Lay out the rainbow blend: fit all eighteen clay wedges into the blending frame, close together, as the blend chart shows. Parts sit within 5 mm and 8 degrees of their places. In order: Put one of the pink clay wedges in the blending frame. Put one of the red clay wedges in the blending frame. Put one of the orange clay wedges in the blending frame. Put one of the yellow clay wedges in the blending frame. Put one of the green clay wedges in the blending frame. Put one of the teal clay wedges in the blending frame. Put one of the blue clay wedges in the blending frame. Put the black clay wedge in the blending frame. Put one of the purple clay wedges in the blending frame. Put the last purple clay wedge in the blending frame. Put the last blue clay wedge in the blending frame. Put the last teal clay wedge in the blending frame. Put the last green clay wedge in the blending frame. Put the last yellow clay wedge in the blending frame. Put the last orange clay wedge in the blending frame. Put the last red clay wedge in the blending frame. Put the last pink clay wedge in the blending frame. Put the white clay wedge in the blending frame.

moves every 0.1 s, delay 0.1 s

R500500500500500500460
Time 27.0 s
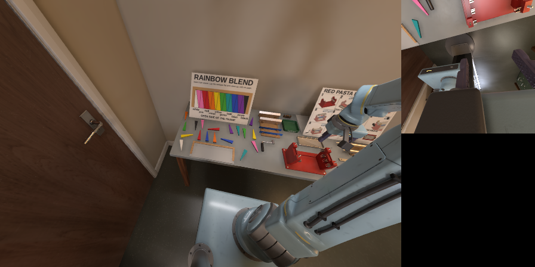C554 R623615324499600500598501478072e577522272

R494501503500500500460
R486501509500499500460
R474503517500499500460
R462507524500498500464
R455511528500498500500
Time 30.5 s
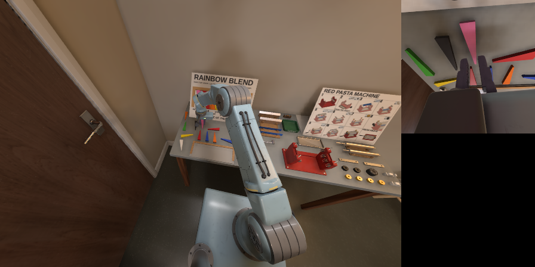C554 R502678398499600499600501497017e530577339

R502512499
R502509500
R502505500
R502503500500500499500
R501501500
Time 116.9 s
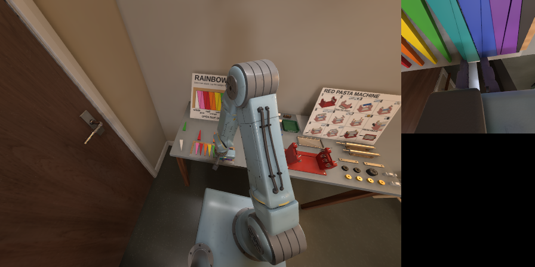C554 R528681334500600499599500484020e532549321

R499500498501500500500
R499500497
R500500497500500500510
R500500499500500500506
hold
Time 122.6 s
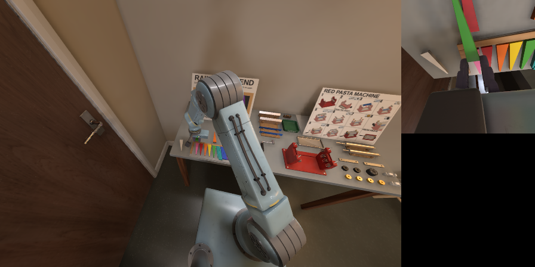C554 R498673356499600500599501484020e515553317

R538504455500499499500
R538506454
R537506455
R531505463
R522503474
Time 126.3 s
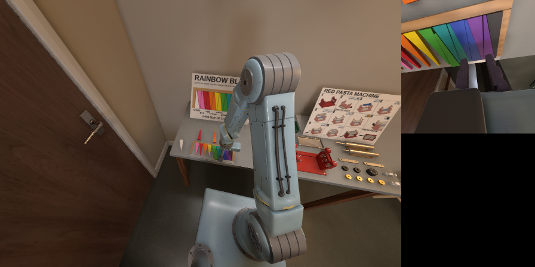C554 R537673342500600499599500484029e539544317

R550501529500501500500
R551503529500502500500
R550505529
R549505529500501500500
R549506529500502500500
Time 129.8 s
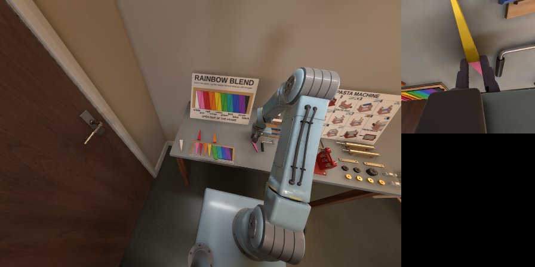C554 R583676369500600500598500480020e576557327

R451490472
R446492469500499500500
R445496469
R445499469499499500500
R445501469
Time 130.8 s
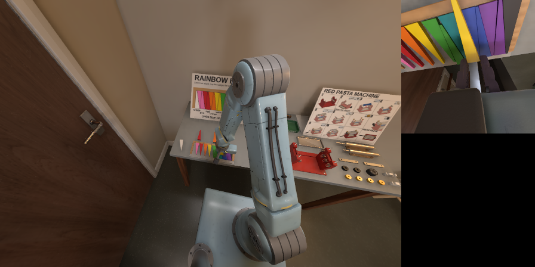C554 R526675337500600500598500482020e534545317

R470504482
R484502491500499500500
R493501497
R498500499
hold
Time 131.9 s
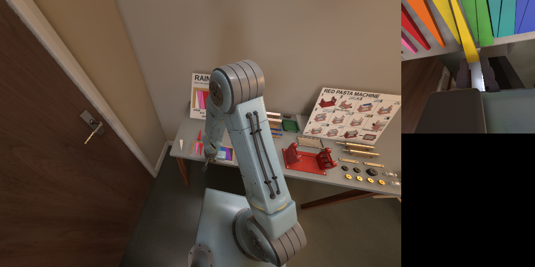C554 R515679331500600500599500484020e521548316

R500504511
R500502515
R500501511
hold
R499500500
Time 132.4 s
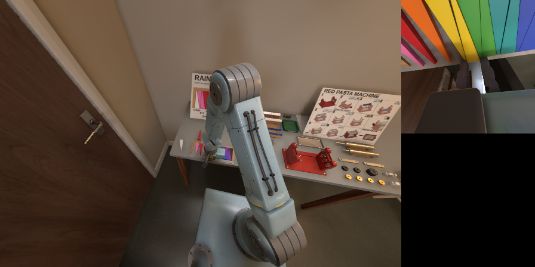C554 R515680336500600499599500483020e522550318

R499500497
R499500496
R500500497500500500510
R500500499500500500506
R500500500
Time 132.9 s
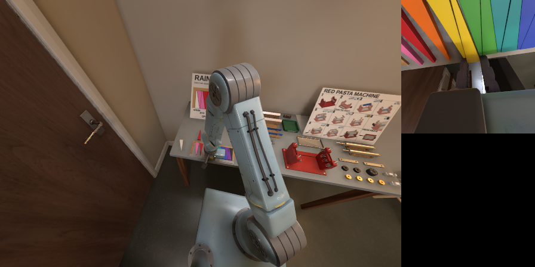C554 R515680335500600500599500484025e521550318

hold
hold
hold
R499492497
R499484497
R501483505500500500503
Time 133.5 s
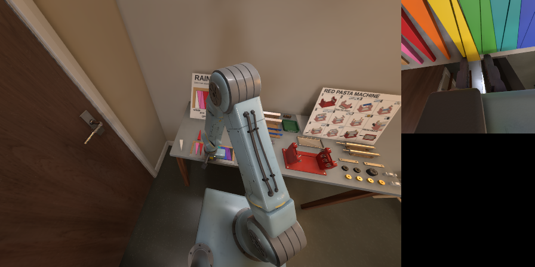C554 R514678334500600500599500484026e522547315

R504486517500500500503
R507491532500499500500
R509496542
R511503547500499500500
R510508546500498500500
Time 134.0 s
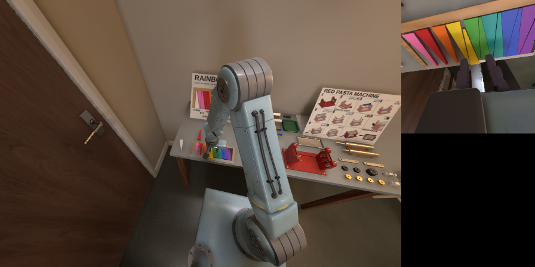C554 R517673347500600500599500485029e526547316

R508510536
R506508525
R504504514
R501501507
hold
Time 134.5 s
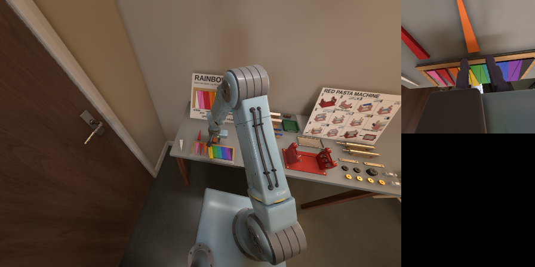C554 R521677364500600499599500486029e530555325

hold
hold
R500505500
R499510500
R499512500
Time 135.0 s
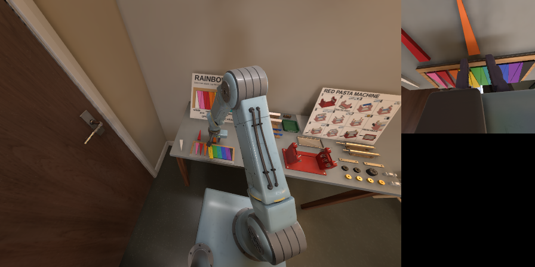C554 R521679364500600499599500486029e530556326

R500510500
R502507500
R502504499
hold
R501500500
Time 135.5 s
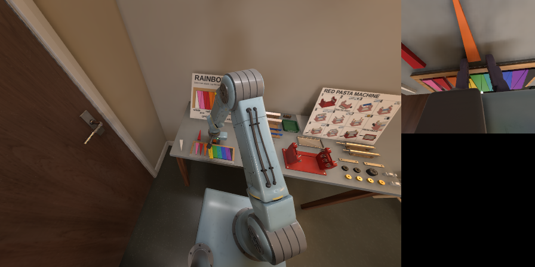C554 R521682364500600499599500486029e530559328

R501500501500500501471
hold
hold
hold
hold
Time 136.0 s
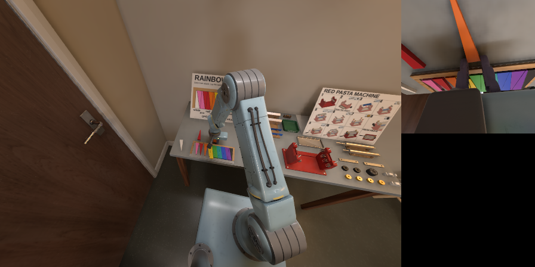C554 R521682364499600499599501486021e531559329

hold
hold
hold
R500492500
R499484498
R496481489
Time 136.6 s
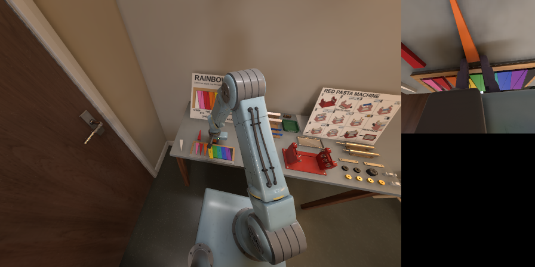C554 R521681364499600499599501486020e531558328

R492483479
R487487465500501499500
R482492453500502499500
R479500448500502500500
R481507450500502500500
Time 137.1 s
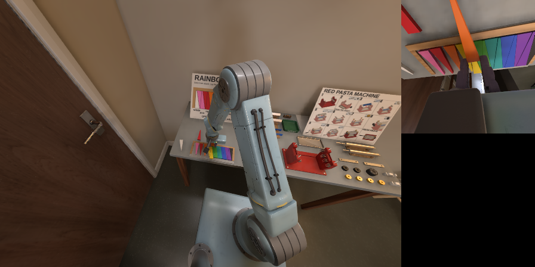C554 R515673347500600500599500484020e524547315

R485509459
R489507471500501500500
R494504484
R497502493
hold
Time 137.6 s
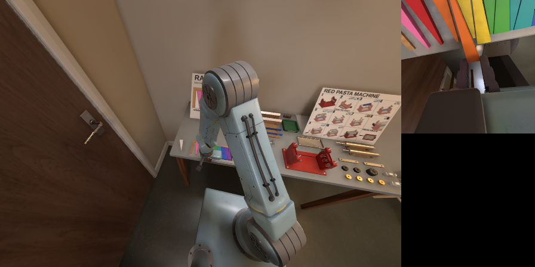C554 R508676330500600500598500482020e517547311

hold
hold
R500504501
R500508503
R500509505499500500500
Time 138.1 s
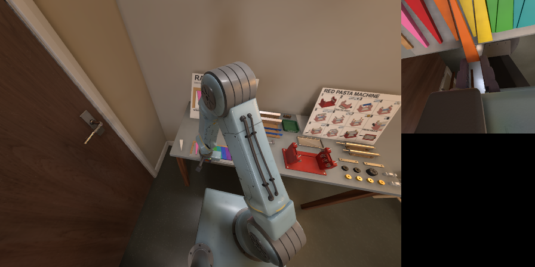C554 R508678330500600500598500482020e517548313

R500508507
R500505509
R501502511
R501500512
R500500512
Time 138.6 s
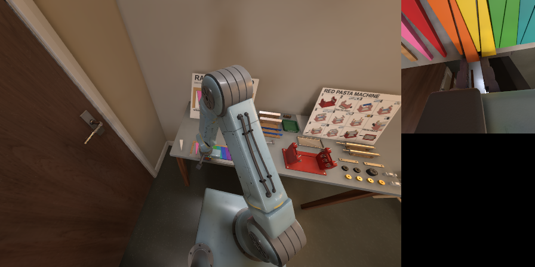C554 R508680336500600499598500483020e517551316

R500500508
R500500504
R499500500
R499500497501500500500
R499500496
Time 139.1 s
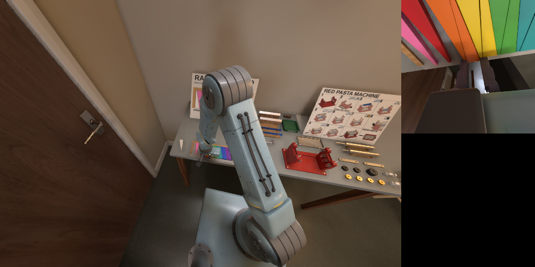C554 R508681337500600499598500482020e517551317

R500500498500500500510
R500500499500500500506
hold
hold
hold
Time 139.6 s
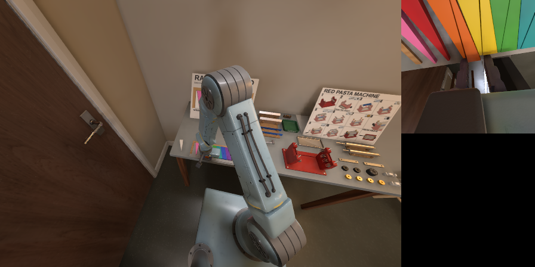C554 R508681336500600500598500482026e517551316

hold
R499492497
R498484497
R496483506
R492486520
R487491536
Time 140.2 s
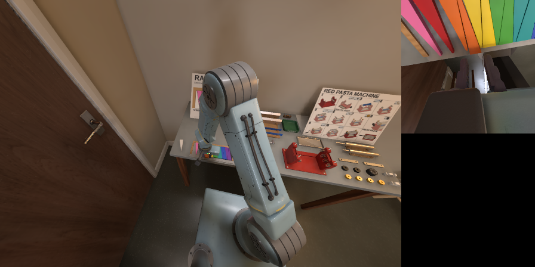C554 R507675338500600500598500482026e518547313

R484496547500501500500
R483503552
R483508551
R486510541
R490508529
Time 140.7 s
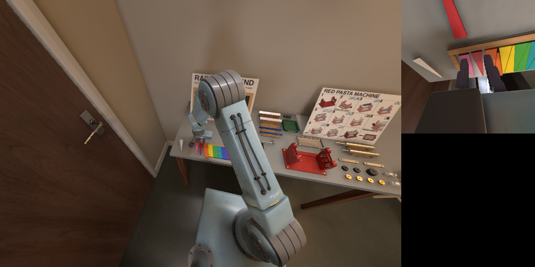C554 R497676365500600499598500481026e514558321

R494504516
R497502507500501500500
hold
hold
hold
R500505500
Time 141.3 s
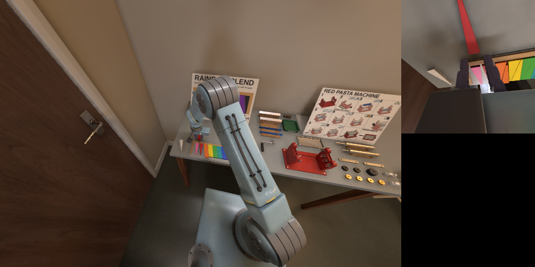C554 R495677369500600499598500480026e513561323

R500510500
R500511500
R500510500
R501508500
R502504499
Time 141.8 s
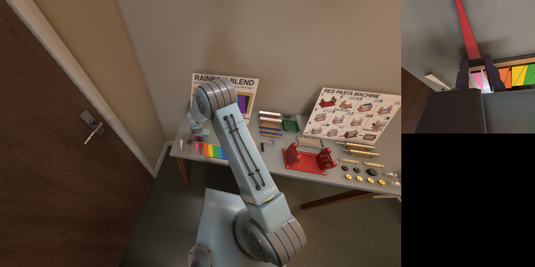C554 R496682369500600499598500480026e513565326

R502501499
hold
R500501500500500500474
hold
R500500500
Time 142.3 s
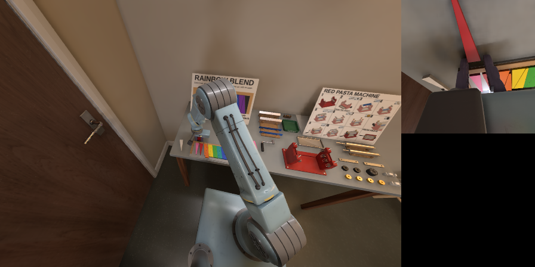C554 R496682369500600499598500480023e513565326

hold
hold
hold
hold
hold
R500492500
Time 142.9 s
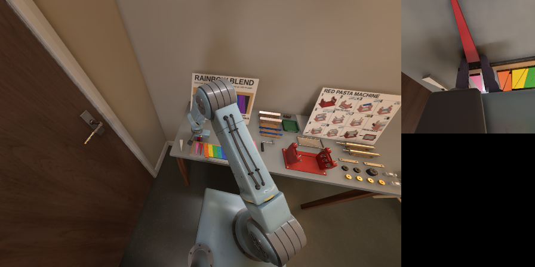C554 R496682369500600499598500480020e513565326

R500484498
R501480489
R503483478500499500500
R505487463
R507492450500499500500
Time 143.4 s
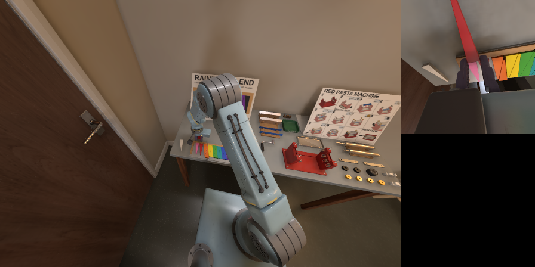C554 R497675364500600500598500481020e514558321

R508499444500499500500
R508506445500498500500
R506508457
R504507470
R502504483
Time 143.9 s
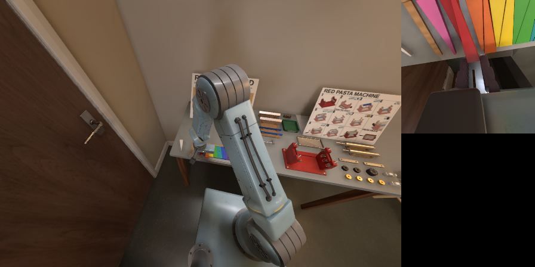C554 R501675337500600500599500483020e514548311

R501502493
R500501498
hold
hold
R500504501
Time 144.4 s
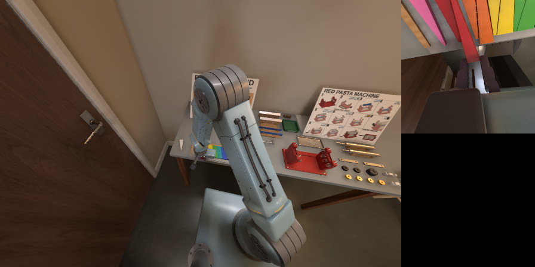C554 R501676332500600500599500483020e513548310

R501509503
R501510505
R500507507
R500504512
R501502515
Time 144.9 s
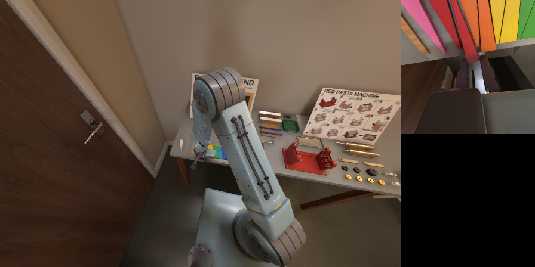C554 R501680335500600500599500483020e512552314

R501501511
R500500505
R499500500
R499500497
R499500496
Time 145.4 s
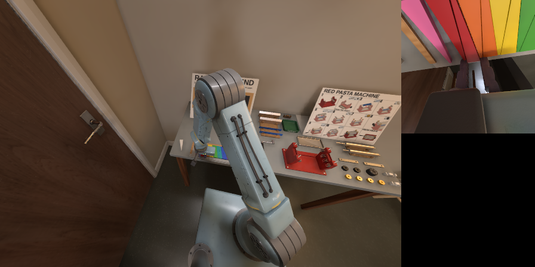C554 R502681338500600500599500483020e513552315

R499500497500500500510
R500500499500500500506
hold
hold
hold
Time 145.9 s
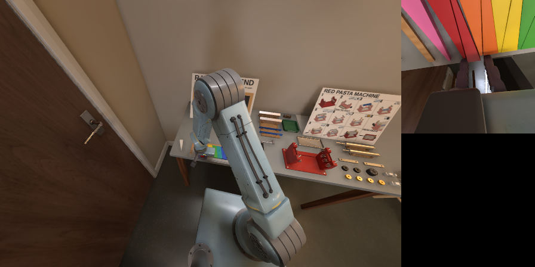C554 R501681337500600500599500483026e513552315

hold
R499492497
R500484496500501500503
R509484500500510500500
R522490507499522500500
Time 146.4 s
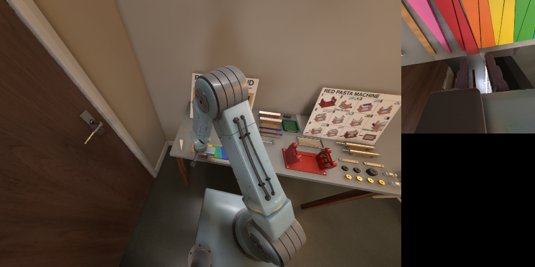C554 R503676337500600500597500477029e514548312

R539492515500537500500
R552493519500548500500
R557495520500553500500
R558497521500555500500
R558499521500555500500
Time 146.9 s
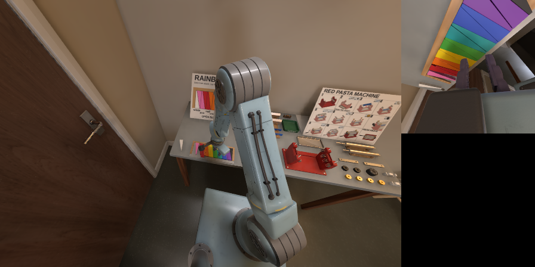C554 R526673345500600500553500415029e525546315

R557501521500554500500
R558502520500554500500
R558503520500554499500
R558504520500554499500
R557506520500554500500
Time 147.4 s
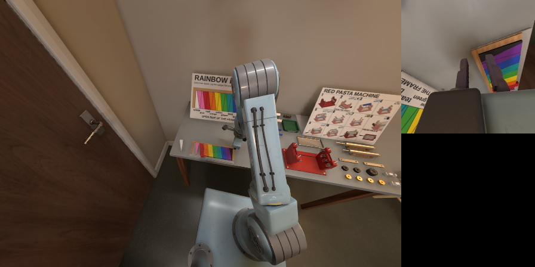C554 R561674358500600499445499416029e536553325

R559506520500554500500
R555506519500551499500
R544505516501542499500
R531503511501530500500
R517501506500517500500
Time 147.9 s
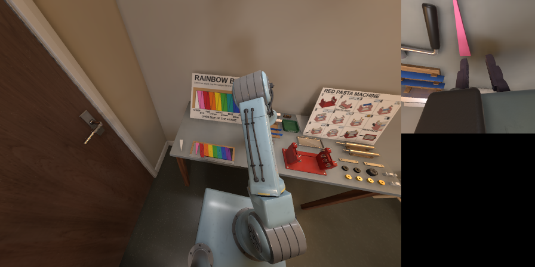C554 R585677366500600500402499482029e540564334

R507501503500507499500
hold
hold
R500505500
R500510501501500501500
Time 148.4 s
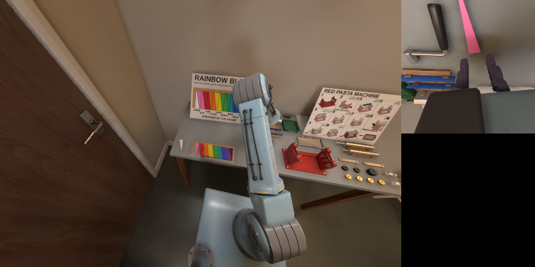C554 R588677368500600500400500493029e541567337

R500512501
R500511500
R498508500
R497504500
hold
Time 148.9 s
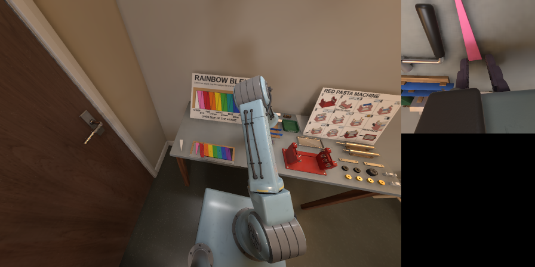C554 R588682368499600500400499494029e543571338

hold
R500500500500500500471
hold
hold
hold
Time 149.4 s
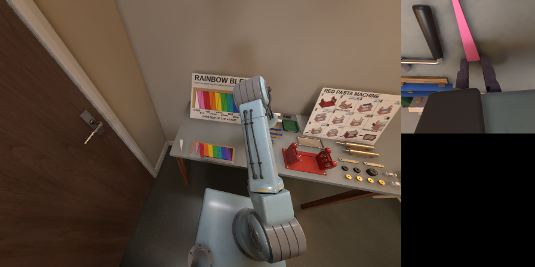C554 R588682368499600500400499493021e543571339

hold
hold
hold
hold
R500492500
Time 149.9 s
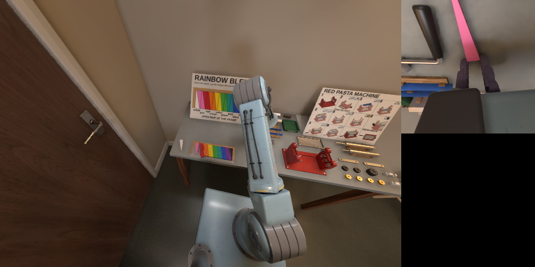C554 R588683368499600500400499493020e543571339

R498484499500499500500
R490484495500491500500
R480489491499481500500
R465490486499468500500
R452490482500458500500
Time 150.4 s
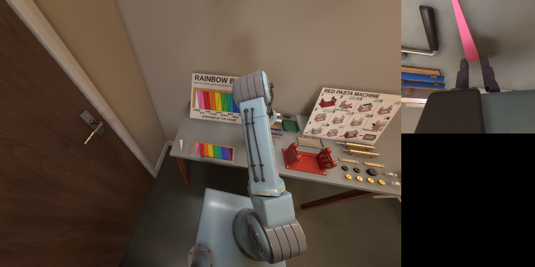C554 R581676365499600500404499473020e540564334

R448492480500454500500
R446495480500452500500
R446497479500452500500
R446498479499452500500
R446500480499452500500
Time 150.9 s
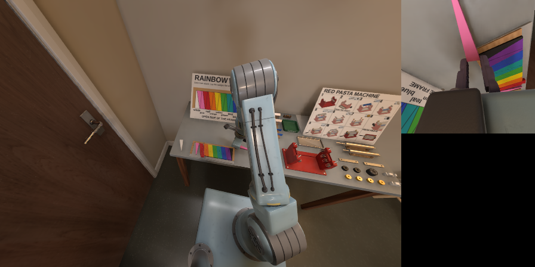C554 R550673353500600500470500405020e532549321

R447502480500453500500
R448503480500454500500
R447503479499453500500
R446504479500452501500
R447504479500453501500
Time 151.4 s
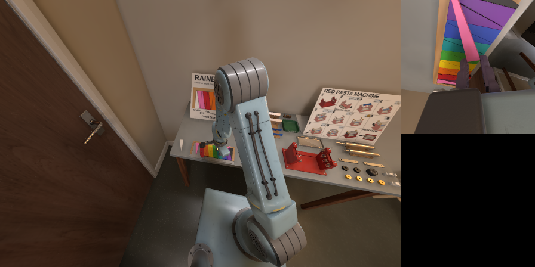C554 R520674341500600500557500418020e522546314

R447505480500454500500
R448505481500455500500
R459504484500463500500
R471503488500474500500
R483502493500485500500
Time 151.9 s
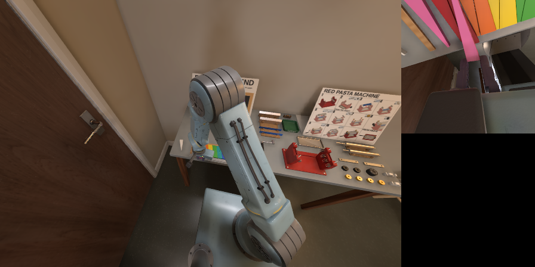C554 R498676332500600499597500474020e510548309

R493501497500494500500
hold
R500500501500500500500
hold
hold
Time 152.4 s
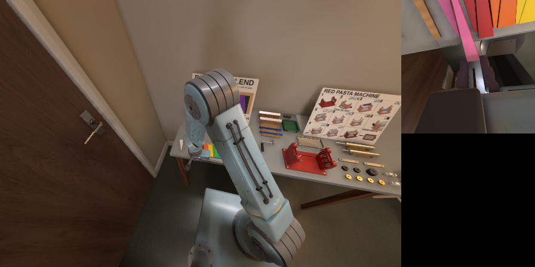C554 R495677331500600499599500484020e508549308

R500504501
R501508503
R501509505
R501507507
R500504510
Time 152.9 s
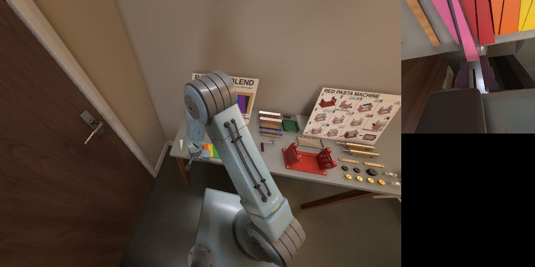C554 R495680333500600499599500484020e507551310

R501502513
R501501514
R501500513
R500500509
R500500504
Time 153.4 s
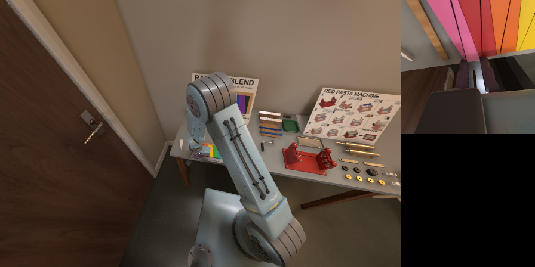C554 R495680340500600499599500484020e508553313

R499500500
R499500497
R499500496
R499500497500499500510
R500500499500500500506
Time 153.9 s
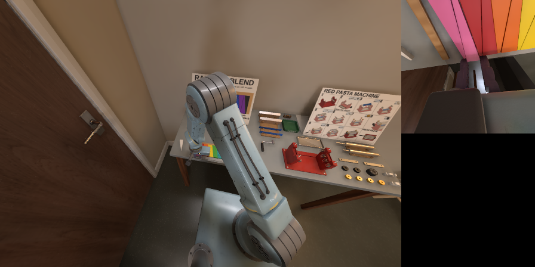C554 R495681339500600499599500484021e508553313

R500500500
hold
hold
hold
R499492497
R498484496500498500503
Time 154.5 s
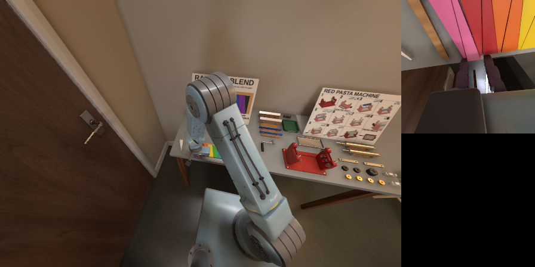C554 R495680338500600499599500484026e508553313

R497485500500489500500
R495491506500478500500
R492493512500464500500
R490493517500452500500
R489495519500447500500
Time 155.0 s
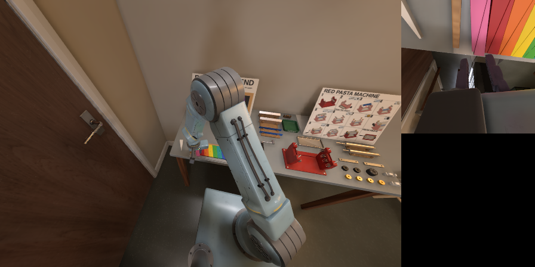C554 R492674341500600500597500526029e511549311

R489497519500446500500
R488498519500446500500
R488499519500445500500
R488501518500446500500
R488503518501446500500
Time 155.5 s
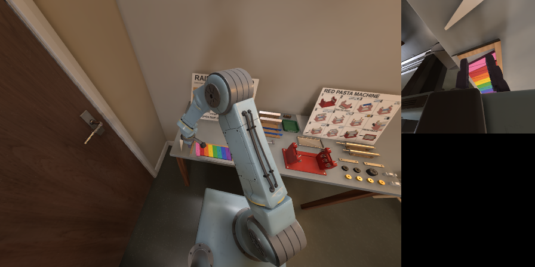C554 R485672352500600499526500596029e519554320

R488504518500446501500
R488504518500446501500
R489504518500448500500
R489504516500450500500e512521518
R490505516500452500500e513522518
